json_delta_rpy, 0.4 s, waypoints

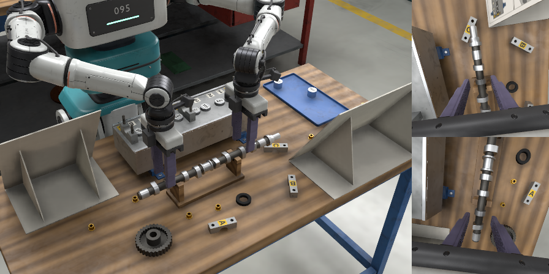R 532 -91 106, 0 0 -100, 100 2 0, 52. L 527 163 107, 0 1 -100, 100 2 0, 52. Base. Camera 1396 -513 995, -66 42 -62, 54 84 0

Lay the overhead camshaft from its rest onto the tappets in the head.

{"right": {"position": {"x": -1.8, "y": 1.3, "z": -38.7}, "rotation": {"roll": 0.0, "pitch": -0.1, "yaw": -0.5}}, "left": {"position": {"x": -0.2, "y": 1.3, "z": -39.8}}}
